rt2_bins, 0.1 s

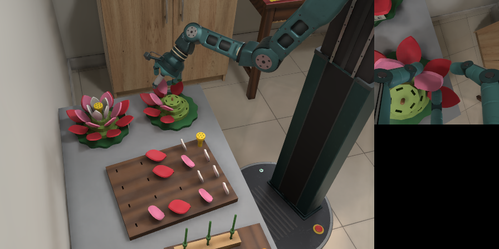R 353 -438 111, 15 -43 -89, -90 -43 5, 50, tips 0 -33 153, 28 16 152, -29 17 152. Base. Camera 913 504 1057, -40 -55 -74, -83 56 3

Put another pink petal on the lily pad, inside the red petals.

0 128 128 127 128 128 128 196 128 128 128 127 127 128 129 127 127 128 128 128
